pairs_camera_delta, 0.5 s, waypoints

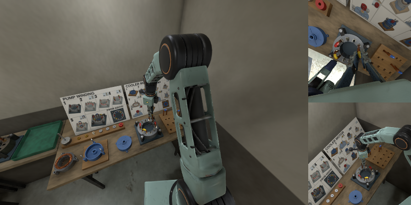R -25 83 760, 0 75 66, 39 -61 69, 10. Base. Camera 696, 0 -74 -67

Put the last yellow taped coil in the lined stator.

position x=+0 y=+9 z=+8 grip=-4 | base forward=+0 left=+0 turn_left=+0.0
